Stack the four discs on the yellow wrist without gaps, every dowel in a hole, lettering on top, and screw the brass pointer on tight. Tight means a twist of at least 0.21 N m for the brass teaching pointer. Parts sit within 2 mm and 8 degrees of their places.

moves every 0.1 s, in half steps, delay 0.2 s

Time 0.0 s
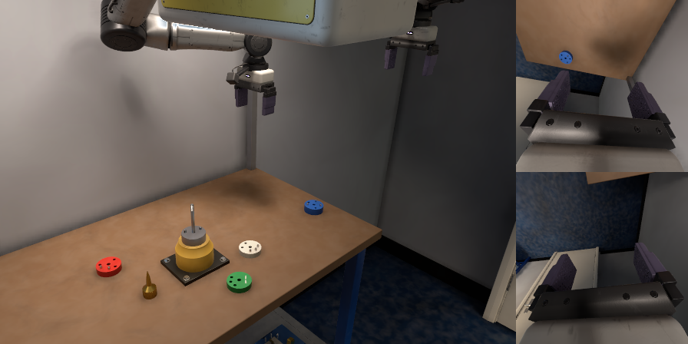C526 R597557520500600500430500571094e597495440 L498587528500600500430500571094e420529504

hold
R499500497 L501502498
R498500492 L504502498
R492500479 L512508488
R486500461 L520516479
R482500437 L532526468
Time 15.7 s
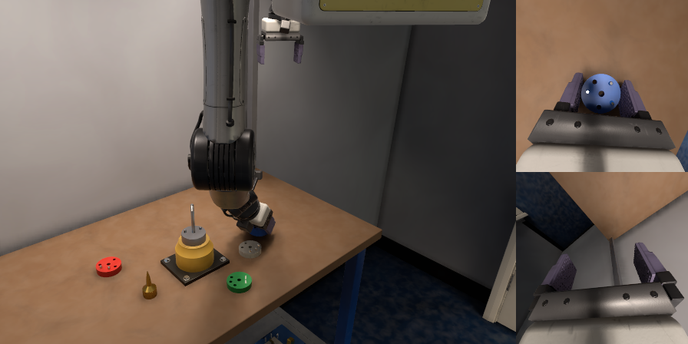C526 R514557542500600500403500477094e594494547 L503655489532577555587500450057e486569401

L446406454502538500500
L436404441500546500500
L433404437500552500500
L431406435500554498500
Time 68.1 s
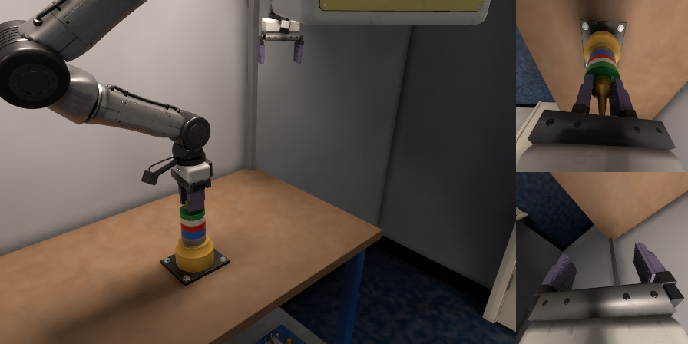C526 R514557542500600500403500477094e594494547 L463622455501600500448500585029e413533405

L498500500500538500500
L498500500500542500500
L498500500500570500500
L498500500500598500500
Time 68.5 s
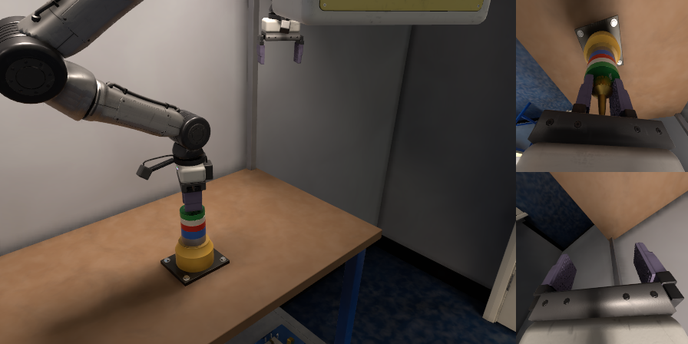C526 R514557542500600500403500477094e594494547 L463622455500600500476500597029e412532408

L498500500500596500500
L498500500500574500510
L498500500500538500509
L498500500500498500500
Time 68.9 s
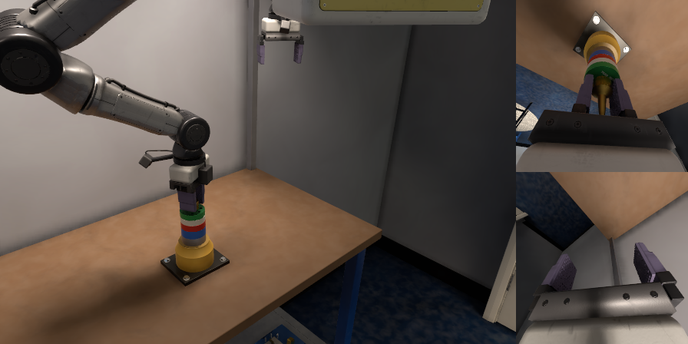C526 R514557542500600500403500477094e594494547 L463622455500600500539500592029e409530413

L498500502500446502500
L502500502500404500500
L504500500500386500500
L500500500500382500500
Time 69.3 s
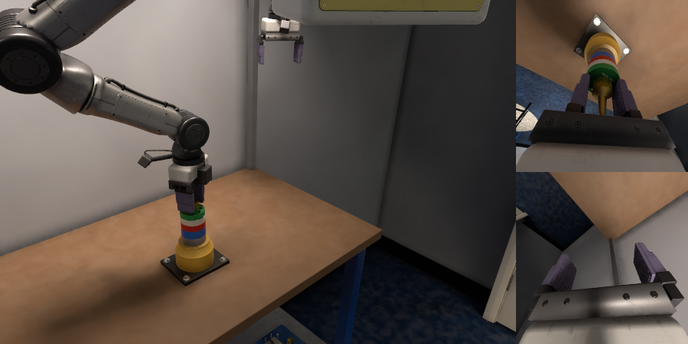C526 R514557542500600500403500477094e594494547 L462622455500600500523500597038e409530413

L500500502500384500500
L500500500500382502500
L500500500500382502500
L502500500500382500500
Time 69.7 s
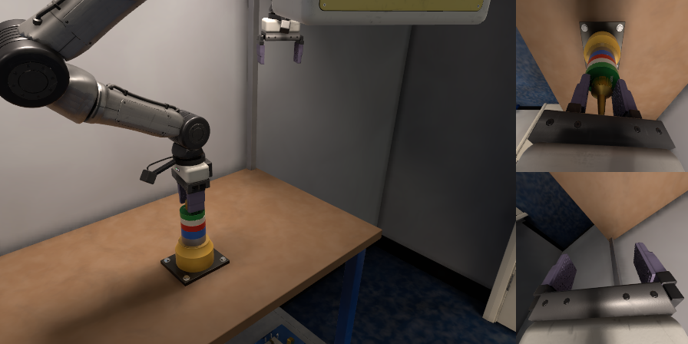C526 R514557542500600500403500477094e594494547 L462622455500600500439501579038e413533406

L500500500500382500500
L500500500500384500500
L500500500500384502500
L500500500500384502500
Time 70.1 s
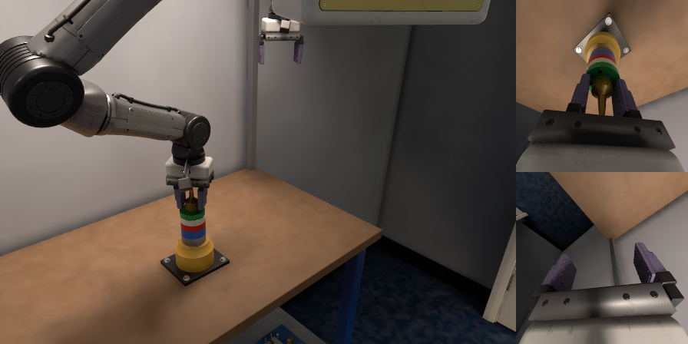C526 R514557542500600500403500477094e594494547 L463622455500600500400501502038e420538397

L500500500500384500500
L500500500500382500500
L500502500500382502500
L502502500500384502500
